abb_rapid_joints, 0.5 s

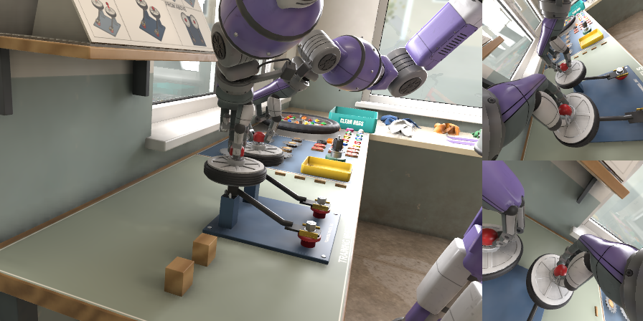R joints 40 26 -55 103 8 -82 62, 456 -77 167, -1 0 -100, 99 -12 -1, 18, tips 14 29 124, 23 63 126, 5 61 125, -10 42 56. L joints 78 39 -98 87 94 -34 -32, 458 74 168, 1 1 -100, -33 94 0, 18, tips 16 -29 124, 24 -63 125, 5 -61 125, -10 -41 58. Torso joints 534. Base. Camera 231 756 349, 29 -92 -27, -94 -33 10
T_ROB_R: MoveAbsJ [40.0,25.9,-55.1,103.1,8.1,-82.0,62.3], vmax, fine, tool0;
T_ROB_R: g_MoveTo 17.8;
T_ROB_R: Set_thumb [14.0,29.3,124.0];
T_ROB_R: Set_index [23.2,63.0,125.8];
T_ROB_R: Set_middle [5.0,61.1,124.9];
T_ROB_R: Set_ring [-9.9,42.4,56.2];
T_ROB_L: MoveAbsJ [77.7,39.1,-98.5,86.5,93.8,-34.0,-32.4], vmax, fine, tool0;
T_ROB_L: g_MoveTo 18.2;
T_ROB_L: Set_thumb [15.6,-28.8,123.7];
T_ROB_L: Set_index [24.3,-62.7,125.4];
T_ROB_L: Set_middle [5.1,-61.2,124.9];
T_ROB_L: Set_ring [-9.8,-40.9,57.9];
Set_torso [533.9];
Set_base [0.0,0.0,0.0];

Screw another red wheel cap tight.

T_ROB_R: MoveAbsJ [39.5,13.3,-52.4,94.7,-5.4,-102.4,84.5], vmax, fine, tool0;
T_ROB_R: g_MoveTo 3.2;
T_ROB_R: Set_thumb [19.1,56.4,113.9];
T_ROB_R: Set_index [21.2,47.0,120.4];
T_ROB_R: Set_middle [5.1,49.4,119.3];
T_ROB_R: Set_ring [-9.9,42.4,56.1];
T_ROB_L: MoveAbsJ [72.8,30.0,-86.1,67.3,111.2,-61.4,-80.1], vmax, fine, tool0;
T_ROB_L: g_MoveTo 3.6;
T_ROB_L: Set_thumb [17.1,-53.6,114.7];
T_ROB_L: Set_index [21.5,-46.8,119.5];
T_ROB_L: Set_middle [5.1,-48.3,119.1];
T_ROB_L: Set_ring [-9.8,-41.7,56.9];
Set_base [0.1,0.1,0.0];
